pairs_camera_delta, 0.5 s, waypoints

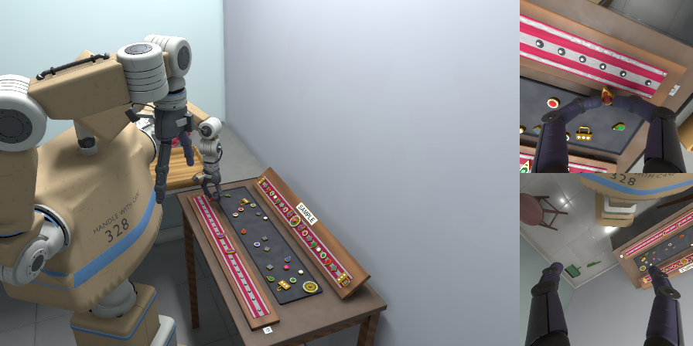R -164 7 818, -2 87 48, 22 -47 86, 126, tips 0 -74 146, 0 74 147. L -188 107 1659, -1 87 49, -70 -36 61, 13, tips 0 16 131, 0 -13 131. Base. Camera 947, 2 -87 -49

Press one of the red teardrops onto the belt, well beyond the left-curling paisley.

R: position x=+0 y=+0 z=+0 rotation rx=+0.0 ry=+0.0 rz=+0.0 | L: position x=-28 y=+20 z=-26 rotation rx=-1.1 ry=+27.7 rz=+15.6 grip=-13 thumb thumb_x=+0 thumb_y=-9 thumb_z=-6 index index_x=+0 index_y=+12 index_z=-7 | base forward=+0 left=+0 turn_left=+0.0
